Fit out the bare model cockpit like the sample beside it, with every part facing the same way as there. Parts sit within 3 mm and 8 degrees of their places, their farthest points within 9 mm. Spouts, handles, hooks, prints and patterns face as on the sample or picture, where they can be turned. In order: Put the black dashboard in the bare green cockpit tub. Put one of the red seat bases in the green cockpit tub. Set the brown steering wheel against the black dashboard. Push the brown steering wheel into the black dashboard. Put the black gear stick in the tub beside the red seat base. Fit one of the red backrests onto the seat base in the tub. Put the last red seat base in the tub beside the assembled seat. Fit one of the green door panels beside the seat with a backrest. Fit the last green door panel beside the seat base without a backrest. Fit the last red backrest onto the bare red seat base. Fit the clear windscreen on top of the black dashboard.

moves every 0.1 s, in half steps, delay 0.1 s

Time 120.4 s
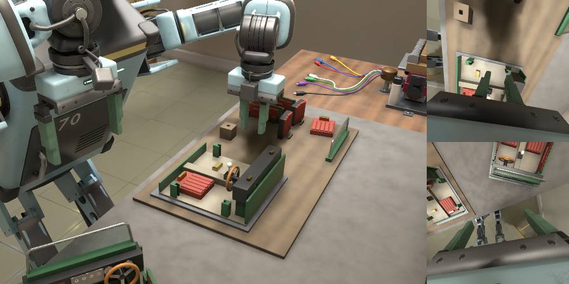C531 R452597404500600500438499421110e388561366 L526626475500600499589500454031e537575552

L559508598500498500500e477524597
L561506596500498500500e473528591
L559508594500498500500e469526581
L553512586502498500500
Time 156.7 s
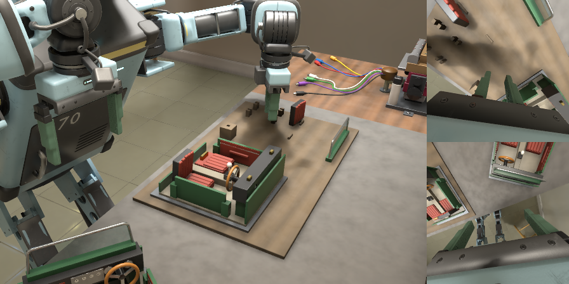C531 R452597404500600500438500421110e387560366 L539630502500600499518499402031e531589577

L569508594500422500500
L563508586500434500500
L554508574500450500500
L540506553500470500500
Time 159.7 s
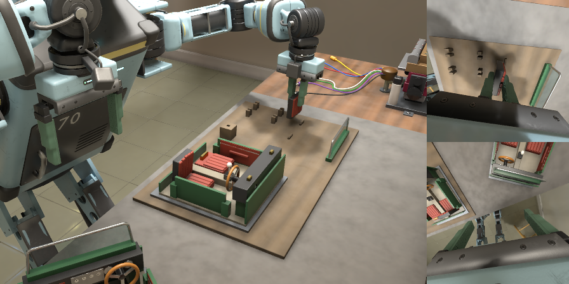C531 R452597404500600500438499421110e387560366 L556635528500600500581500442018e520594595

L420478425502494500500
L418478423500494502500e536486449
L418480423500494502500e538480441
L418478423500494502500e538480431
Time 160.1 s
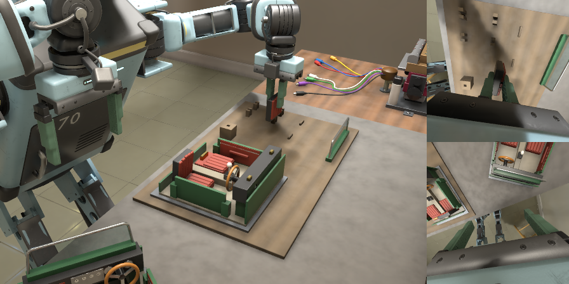C531 R452597404500600500438499421110e387560366 L540629512500600500583500445018e527592586

L420478423e538480423
L420478423500496500500e533478415
L420480423500494500500e529470407
L418480425500494502500
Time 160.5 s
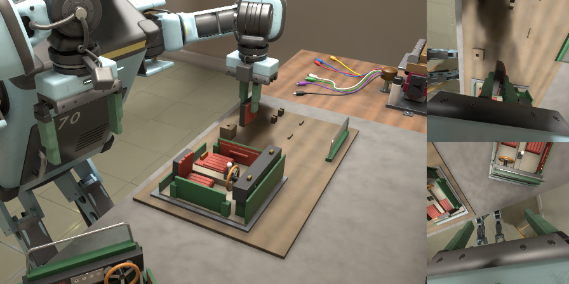C531 R452597404500600500438499421110e388560367 L522624495500600501585500448018e535587568

L420480423498494502500
L424490426498494500500
L438512440500496500500
L457536459
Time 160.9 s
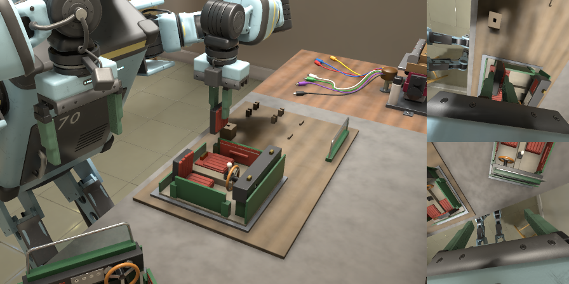C531 R452597404499600500438499421110e388560366 L504621478500600500587500452018e539581545

L479542481e501510474
L494536496
L500520500
hold
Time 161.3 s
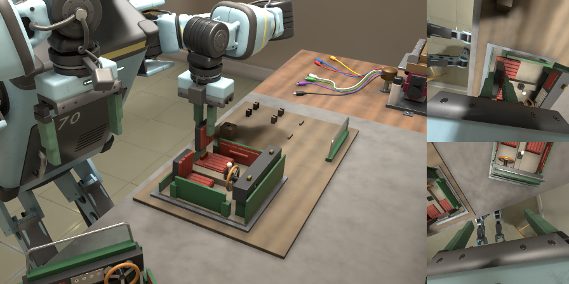C531 R452597404499600500438499421110e388560366 L498628472500600500588500452018e539582537

hold
hold
L502510502498500500500
L502518502
L500518500
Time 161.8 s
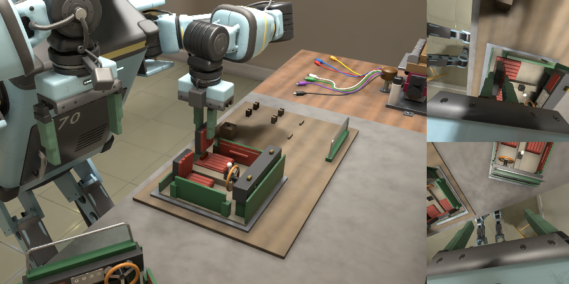C531 R452597404500600500438499421110e387560366 L498630472500600500588500452018e539583537

L500516500
L500516500
L500516500
L500518500
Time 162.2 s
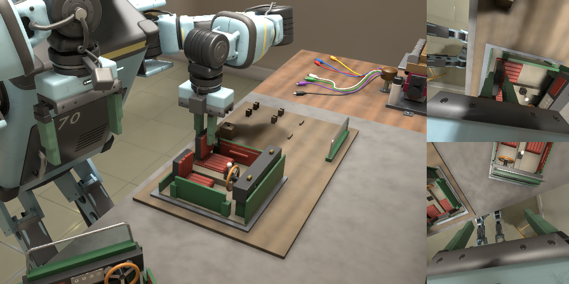C531 R452597404500600500438499421110e387560366 L498634472500600499588500452018e539586537

L500520500
L500522500
L500524500
hold
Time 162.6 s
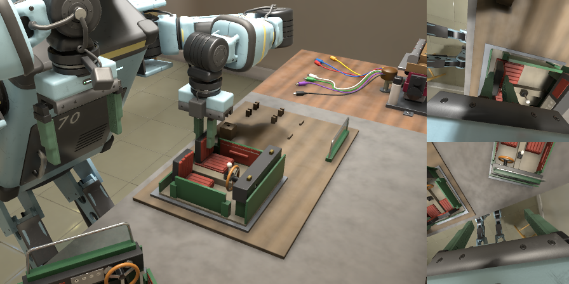C531 R452597404500600500438499421110e387560366 L498636472500600500588500452018e540587537

L500526500
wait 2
L500514500
L500504500500500500510
hold
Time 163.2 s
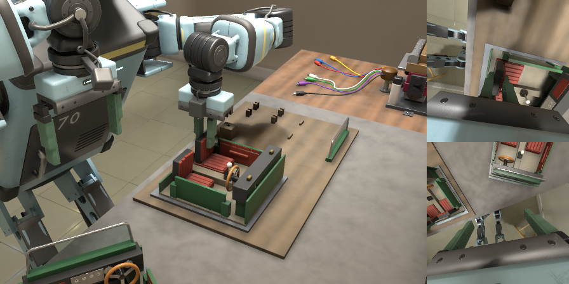C531 R452597404500600500438499421110e387560366 L498636472500600500588500452018e540587537

hold
L498504502
hold
hold
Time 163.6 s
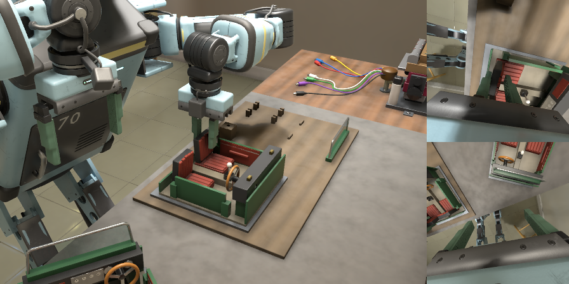C531 R452597404500600500438499421110e387560366 L498636472500600500588500452027e540587537

hold
L502502500500500500472
hold
hold
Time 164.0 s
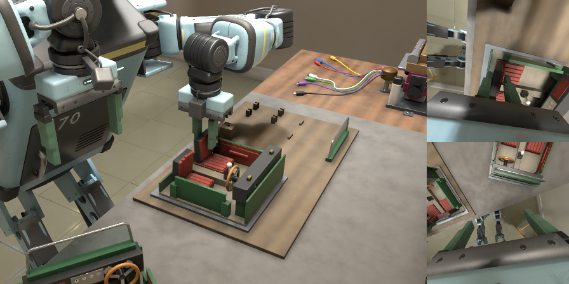C531 R452597404500600500438499421110e387560366 L498636472500600500588500452019e540587537

hold
L500504500
L500514500
L500522500
L500530500
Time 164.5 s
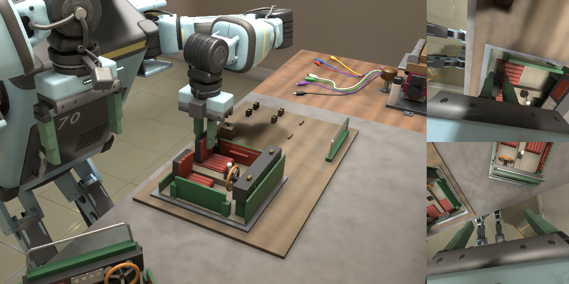C531 R452597404500600500438499421110e387560366 L498636472500600499588500452018e540587537

L500536500
hold
hold
L500516500
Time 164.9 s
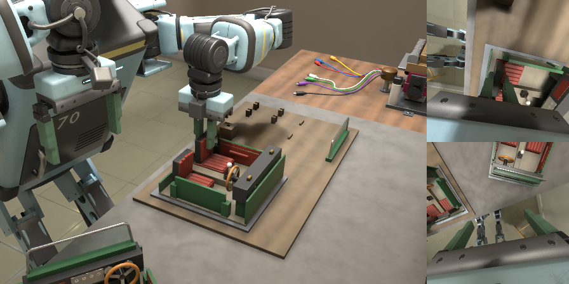C531 R451597404500600500438499421110e387560366 L498636472500600499588500452018e540588537

L500500500
L500496500
hold
hold
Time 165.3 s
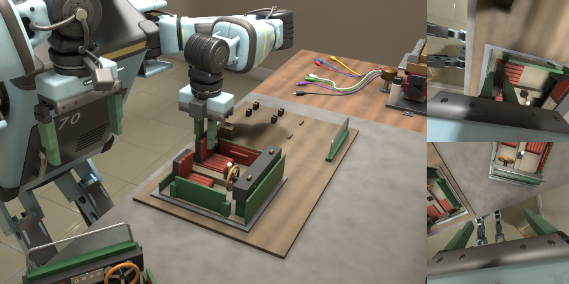C531 R452597404500600500438499421110e387560366 L498636472500600500588500452018e540588537

hold
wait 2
L500496500
L500494500e500492502
Le500492502
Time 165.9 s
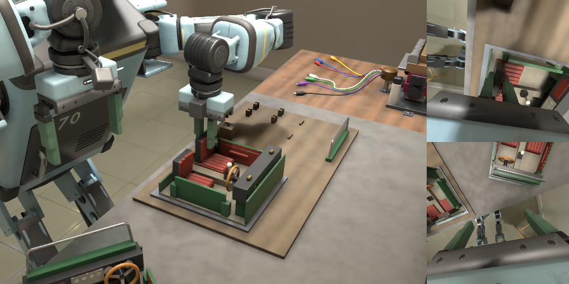C531 R452597404500600500438499421110e387560366 L498636472500600500588500452018e540588537

hold
hold
hold
L498498500500500500515
hold
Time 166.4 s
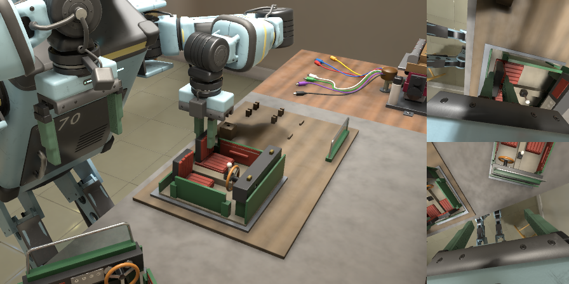C531 R452597404500600500438499421110e388560367 L499636472500600500588500452018e540587537

hold
hold
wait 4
L500504502
hold
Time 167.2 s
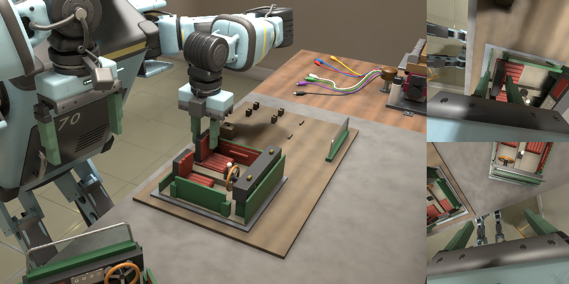C531 R452597404500600500438499421110e388560367 L498635472500600500588500452033e539587537

hold
hold
L494500486500500500507
L485500470
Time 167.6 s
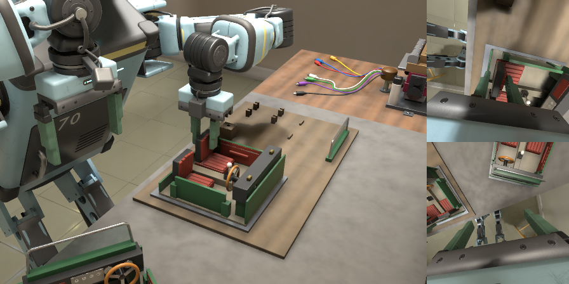C531 R452597404500600500438499421110e388560367 L498636472500600500588500452033e540587537

L475500453
L470500441
L468500437e484492425
L468500441e482492431
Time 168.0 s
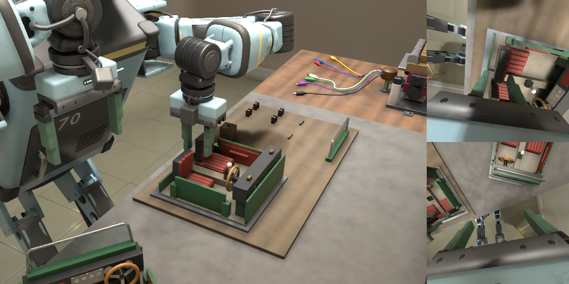C531 R452597404500600500438499421110e388560367 L493636463500600500588500452040e538586525

L474500451e484494445
L481502465
L491500482
L496500494
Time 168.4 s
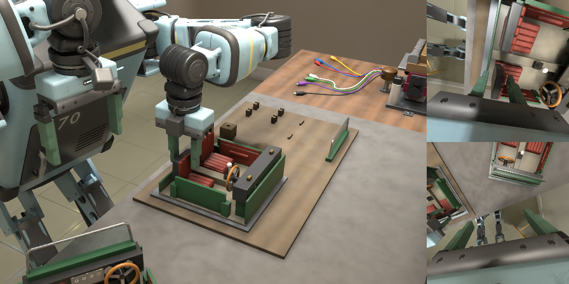C531 R452597404500600500438499421110e387560366 L488636452500600500588500452040e535585513

hold
hold
L500500500500500498460
hold
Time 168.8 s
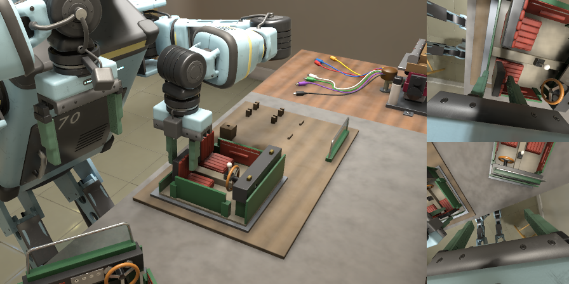C531 R452597404500600500438499421110e387560366 L487636451500600500588500452040e534585512

L498500500
L498502500
L500510500
L500520500
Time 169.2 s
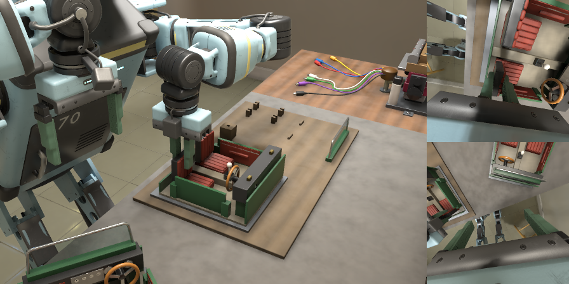C531 R452597404500600500438499421110e387560366 L487636451501600500588499452018e534585512

L500528500
L500536500
L500538500
hold
hold
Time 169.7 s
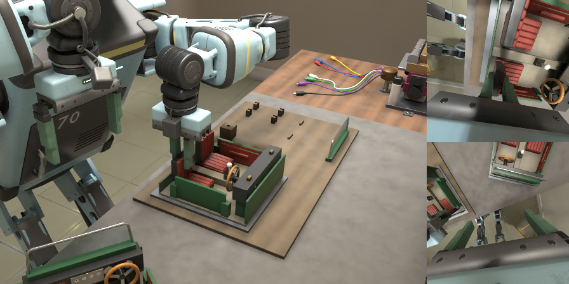C531 R452597404500600500438499421110e387560366 L487636451501600499588499452018e534585512

L500518500
L500502500
L500498500
hold
hold
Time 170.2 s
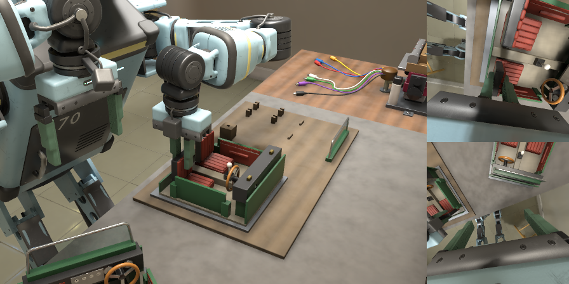C531 R452597404499600500438499421110e387560366 L487636451500600500588500452018e534585512

hold
L500498500500500502515
hold
hold
